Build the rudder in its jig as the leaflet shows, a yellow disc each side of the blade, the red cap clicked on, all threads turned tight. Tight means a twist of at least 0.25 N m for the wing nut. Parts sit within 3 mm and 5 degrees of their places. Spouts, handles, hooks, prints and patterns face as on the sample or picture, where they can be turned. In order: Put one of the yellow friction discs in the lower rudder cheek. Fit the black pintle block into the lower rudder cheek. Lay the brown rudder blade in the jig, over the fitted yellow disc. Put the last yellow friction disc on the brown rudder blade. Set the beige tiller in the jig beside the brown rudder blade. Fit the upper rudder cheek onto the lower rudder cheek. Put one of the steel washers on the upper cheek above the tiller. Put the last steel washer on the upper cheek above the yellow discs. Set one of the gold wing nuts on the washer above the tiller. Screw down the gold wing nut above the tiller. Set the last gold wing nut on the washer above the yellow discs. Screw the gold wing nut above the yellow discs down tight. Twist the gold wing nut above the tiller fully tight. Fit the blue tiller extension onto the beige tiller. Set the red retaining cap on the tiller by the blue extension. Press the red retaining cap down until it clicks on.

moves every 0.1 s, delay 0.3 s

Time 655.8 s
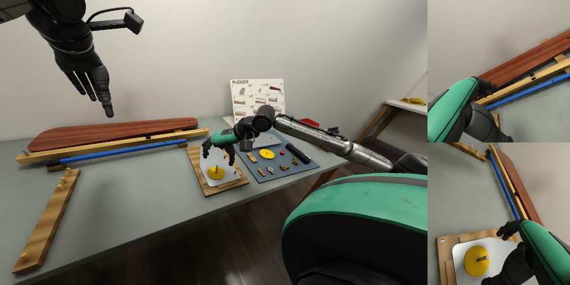C536 R510589344500600509408497540077t515501624i524593625m507593625r491541566l479539559e606552294 L432540336500600500558500419096t515512623i521394624m504394625r487393622l472396602e409525246 E465530

R542498516499529500500t500510500i500488500m500488500e505514479
R543498517499530500500t500502500i500498500m500499500
R544498517499530500500t500512498i499494499m499494498r499500498l500500499
R544498517499530500500t500501500i500498500m500497500r500499500l500500501
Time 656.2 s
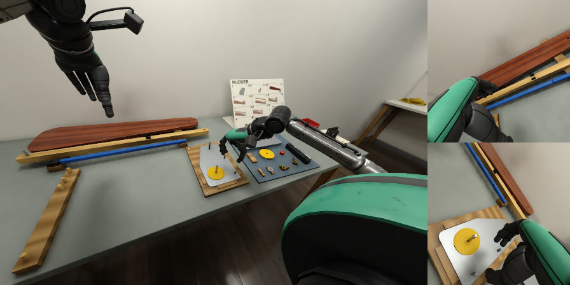C536 R524588349502600507427496568045t515517624i524577626m507577625r491541566l479539559e608561285 L432540336500600500558500419096t515512623i521394624m504394625r487393622l472396602e409525246 E465530

R544498518500530500500t500501500i500498500m500499500l500500501
R544497518500530500500t501511498i499493499m500494499r500500499l500501499
R545497517499531500500t500500501i500499500m500500501r499500500l500501500e501498499
R545498517499531500500t500505499i500497499m500497499r500500499l500500499e501495502
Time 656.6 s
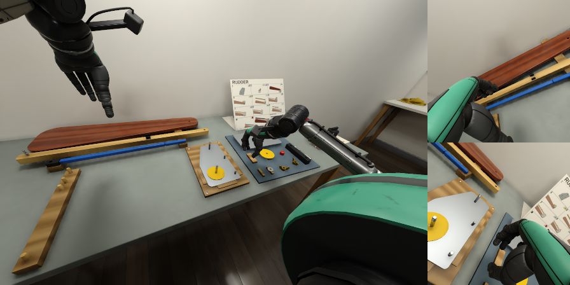C536 R543588357503600504464497593033t515523624i524571625m506571625r490540566l479539559e609567278 L432540336500600500558500419096t515512623i521394624m504394625r487393622l472396602e409525246 E465530

R544498518500530500500t499494501i501504501m500503501r500500501l500499501e500496504
R544497518500530500500e500495507
R544497517500530500500m500502501
R544497517500530500500
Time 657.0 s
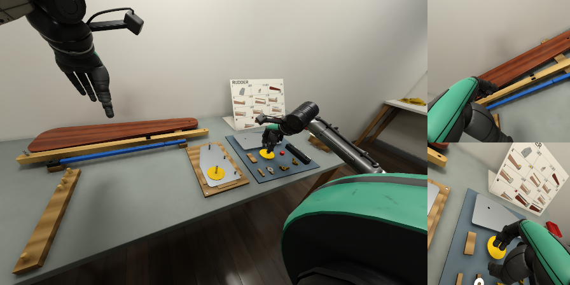C536 R562588364503600501509499600026t516528624i523568625m506569624r490540565l479539559e609568277 L432540336500600500558500419096t515512623i521394624m504394625r487393622l472396602e409526246 E465530

R544497518501530500500
R544498517501531500500t500499500
R543498517500531501500e498484517
R542498517501529501500e498482517
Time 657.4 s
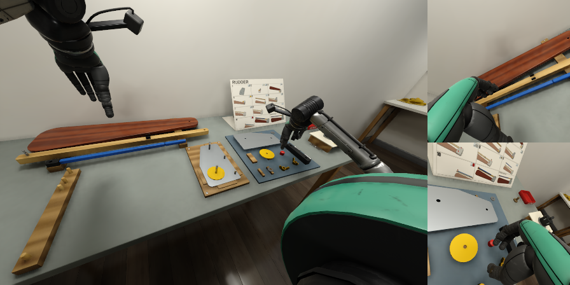C536 R579587371502600499547500588033t515523624i524571626m506571625r490540566l478539560e609566280 L432540336500600500558500419096t515512623i521394624m504394625r487393622l472396602e409525246 E465530

R540501516501527500500
R533506513500523499500
R525509510501517499500
R515510506501510500500
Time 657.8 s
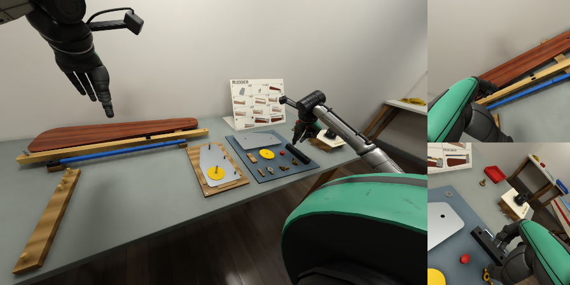C536 R600586379500600500584501555034t515522624i524571626m506571625r490540566l478539560e608560287 L432540336500600500558500419096t515512623i521394624m504394625r487393622l472396602e409525246 E465530

R507510502501505500500
R502506501 L500499499
hold
hold
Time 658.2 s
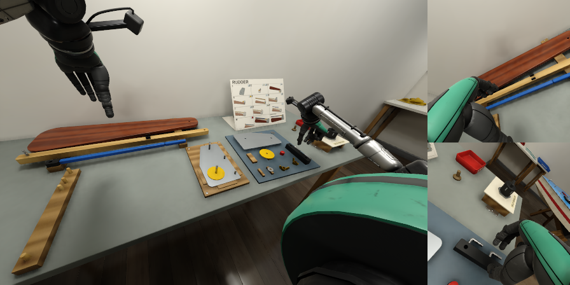C536 R609590383499600500593501536034t515522624i524571626m506571625r490540566l478539560e607555292 L432540336500600500558500419096t515512623i521394624m504394625r487393622l472396602e409525246 E465530

hold
R500504500
R500510500
R499517501
R499522501500501500500
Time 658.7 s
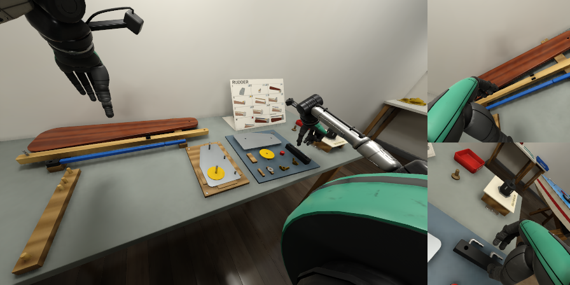C536 R610592383500600500594500534034t515522624i524571626m506571625r490540566l478539560e606555292 L432540336500600500558500419096t515512623i521394624m504394625r487393622l472396602e409525246 E465530

R500522501
R500518501
R500512500e500498502
R500506500e501496501
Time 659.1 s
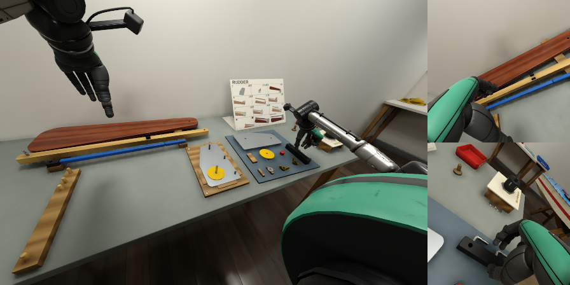C536 R609598384500600500594500534034t515522624i524571626m506571625r490540566l478539560e606556292 L432540336500600500558500419096t515512623i521394624m504394625r487393622l472396602e409525246 E465530

R500502500e500499501
hold
hold
hold
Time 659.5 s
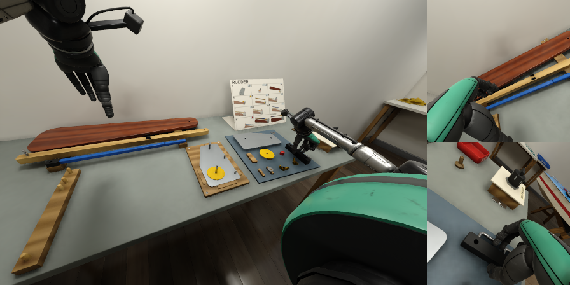C536 R609605384500600500594500533034t515522624i524571626m506571625r490540566l478539560e606556292 L432540336500600500558500419096t515512623i521394624m504394625r487393622l472396602e409525246 E465530

hold
Ri499500499
Rt500502500i500496500m500497500
Rt500504500i500495500m500495500
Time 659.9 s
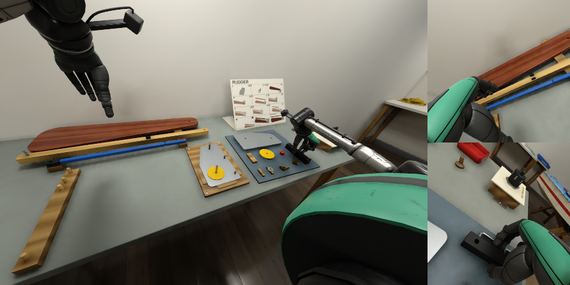C536 R609605384500600500594500533034t515522624i524571626m506571625r490540566l478539560e606556292 L432540336500600500558500419096t515512623i521394624m504394625r487393622l472396602e409525246 E465530

Rt500504500m500495500
Rt500504500i500495500m500495500
Rt500504500i500495500m500495500
Rt500504500i500495500m500495500
